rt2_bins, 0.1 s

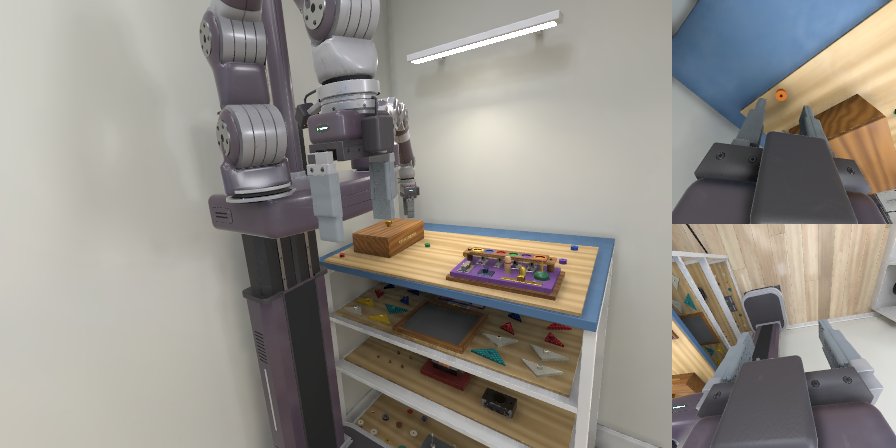R 330 -245 316, 0 0 -100, 0 -100 0, 94. L -126 686 84, 0 -1 -100, 68 -74 1, 50. Base. Camera 567 -549 405, -66 72 -23, 75 65 -11

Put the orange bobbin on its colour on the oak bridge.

0 128 128 128 128 128 128 0 127 129 124 128 128 129 121 128 128 128
